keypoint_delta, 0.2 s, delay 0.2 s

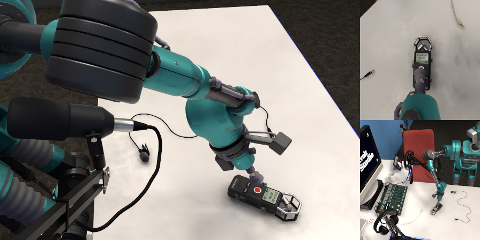R 148 559 457, 52 85 -6, -24 8 -97, 40. Camera 621, 1 67 74, 100 -1 0

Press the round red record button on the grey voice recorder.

R514524501502499500502499500
